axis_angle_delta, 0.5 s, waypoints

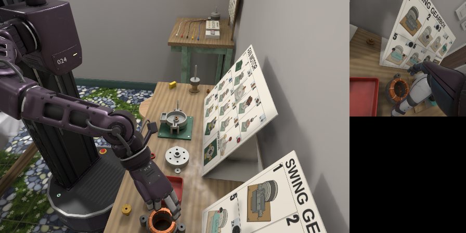R 671 -283 101, 0 1 -100, 95 -31 0, 81, tips 13 -10 103, 20 89 104, 6 89 105, -8 34 55, -18 32 50. Base. Camera 825 -517 578, -35 69 -63, 89 45 0

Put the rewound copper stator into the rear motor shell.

position: 1.7 -1.3 -2.6; rotation: -0.52 0.16 -0.84 1.7; gripper: 8.0; thumb: 0.0 0.1 0.0; index: 0.0 -0.1 0.0; middle: 0.0 0.0 0.0; ring: 0.0 0.0 0.0; little: 0.0 0.0 -0.1
base: 0.0 0.0 0.0
